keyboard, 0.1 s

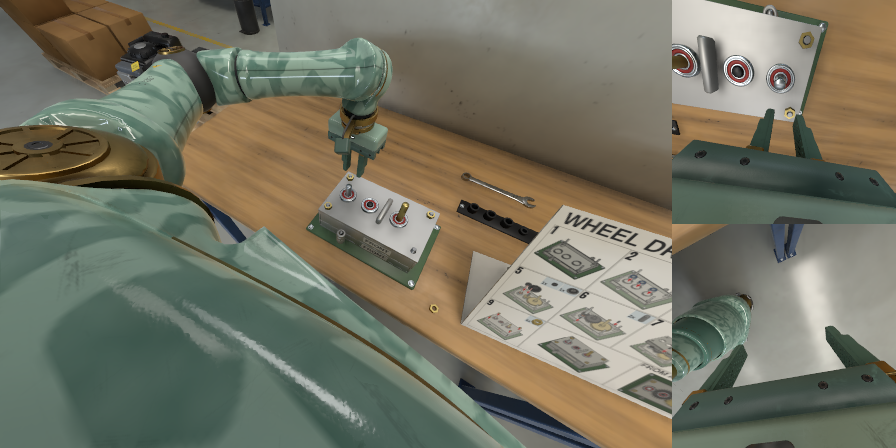R 445 410 -355, 1 100 -1, 77 -1 -64, 110. L 42 396 381, 0 100 0, -82 0 57, 27. Base. Head 40 60. Camera 539, 0 87 50, 100 0 0

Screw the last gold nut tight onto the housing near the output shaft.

L> d7 r10 s26 q8 z8
